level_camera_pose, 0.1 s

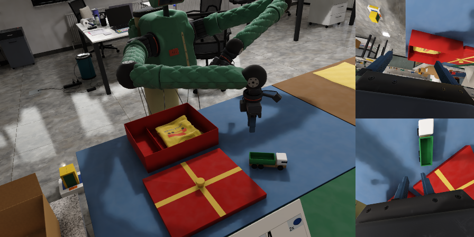R 227 604 855, 1 100 1, -8 1 -100, 32. L 104 573 1245, -67 67 -32, 43 0 -90, 110. Camera 761, -5 53 84, 99 10 0
R557651464501600501492501400032 L526643561433567468543500410110

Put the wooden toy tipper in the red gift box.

R560652461500600501491501400042
